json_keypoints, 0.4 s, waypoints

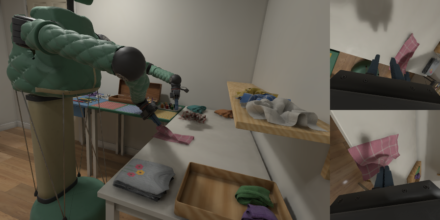R 595 114 858, 75 -8 -66, 65 -7 75, 2. L 644 337 917, 23 -35 -91, 27 -87 41, 30. Base. Camera 931 -849 1213, -29 92 -25, 94 32 8
{"right": {"points": [505.0, 123.5, 936.9, 588.0, 114.9, 850.0, 602.2, 113.4, 866.3]}, "left": {"points": [616.6, 379.9, 1025.3, 650.8, 315.5, 926.8, 637.5, 359.1, 906.4]}, "base": [0.0, 0.0, 0.000]}

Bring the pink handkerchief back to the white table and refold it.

{"right": {"points": [508.3, 132.9, 943.8, 592.0, 124.4, 857.7, 605.0, 122.9, 872.8]}, "left": {"points": [616.6, 379.8, 1025.5, 650.8, 315.4, 926.9, 637.5, 359.0, 906.5]}}
